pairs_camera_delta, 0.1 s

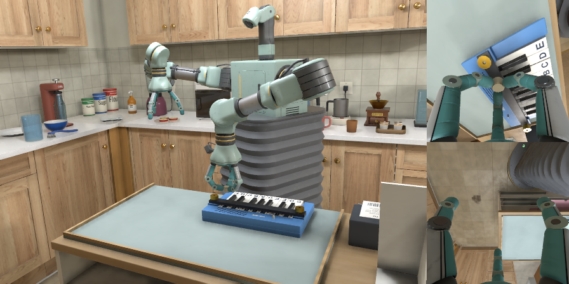R -212 -121 1525, 5 97 23, 55 17 -82, 142, tips 0 -82 147, 71 41 147, -71 41 147. L 41 149 1142, 4 97 23, 40 -23 89, 19, tips 0 18 132, 15 -9 132, -15 -9 132. Base. Camera 505, -4 -97 -23

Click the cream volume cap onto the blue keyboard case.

R: position x=+0 y=+0 z=+0 | L: position x=+55 y=+10 z=-49 rotation rx=-1.2 ry=-29.1 rz=-7.0 grip=-4 thumb thumb_x=+0 thumb_y=-1 thumb_z=-1 index index_x=-2 index_y=+1 index_z=-1 middle middle_x=+2 middle_y=+1 middle_z=-1 | base forward=+0 left=+0 turn_left=+0.0
